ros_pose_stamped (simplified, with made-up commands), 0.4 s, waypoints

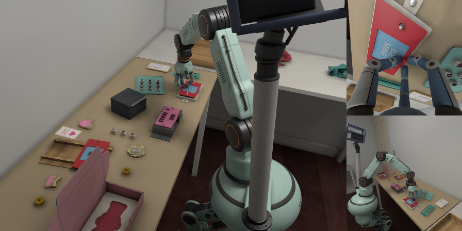R 304 -452 886, -2 -18 -98, 100 -1 -2, 15, tips 0 -17 146, 12 8 145, -13 8 145. Base. Camera 16 793 1595, 21 -79 -58, -95 -30 7
pose: {position: {x: 0.3042, y: -0.4519, z: 0.8865}, orientation: {x: 0.706, y: 0.703, z: -0.071, w: 0.054}}
gripper: {position: 0.0154}
thumb: {thumb_x: 0.0000, thumb_y: -0.0172, thumb_z: 0.1457}
index: {index_x: 0.0124, index_y: 0.0082, index_z: 0.1448}
middle: {middle_x: -0.0126, middle_y: 0.0083, middle_z: 0.1447}
base: {forward: 0.0000, left: 0.0000, turn_left: 0.000}

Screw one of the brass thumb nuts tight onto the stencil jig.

pose: {position: {x: 0.3278, y: -0.3948, z: 0.9277}, orientation: {x: 0.666, y: 0.720, z: -0.070, w: 0.182}}
gripper: {position: 0.0272}
thumb: {thumb_x: 0.0000, thumb_y: -0.0212, thumb_z: 0.1467}
index: {index_x: 0.0185, index_y: 0.0108, index_z: 0.1466}
middle: {middle_x: -0.0187, middle_y: 0.0104, middle_z: 0.1464}
base: {forward: -0.0002, left: -0.0001, turn_left: 0.000}
